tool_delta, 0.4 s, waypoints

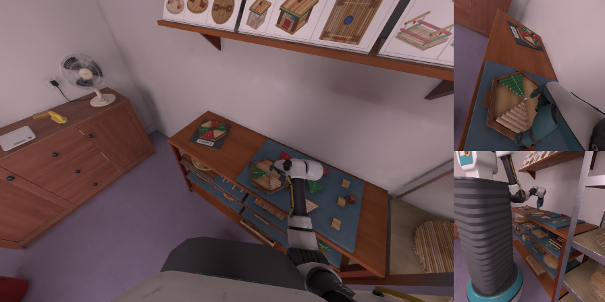R 255 675 410, 0 100 0, -40 0 92, 57, tips 15 -2 124, 15 96 125, 6 44 74, -10 40 66, -21 39 60. Base. Camera 1559, 0 76 66, 100 0 0

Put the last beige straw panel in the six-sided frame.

R475423496500499552504t500497500i500504500m500500499r500500500l500500500 B500500500
